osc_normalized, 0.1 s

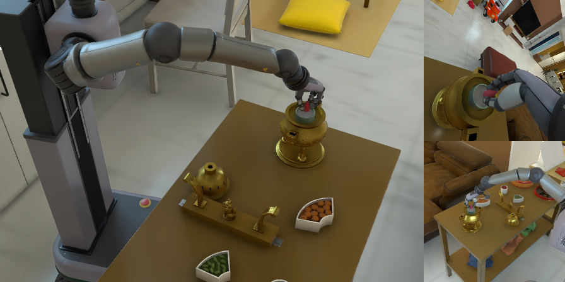R 654 13 175, 0 0 -100, 77 64 0, 13, tips 12 25 104, 20 50 105, 6 52 105, -8 35 51. Base. Camera 670 -1101 1071, -18 70 -69, 97 24 -1

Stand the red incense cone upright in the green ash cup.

[-0.001, 0.001, -0.024, 0.000, 0.000, 0.000, 1.00, 0.000, 0.000, 0.000, 0.000, 0.000, 0.000, 0.000, 0.000, 0.000, 0.000, 0.000, 0.000, 0.000, 0.000, 0.000]
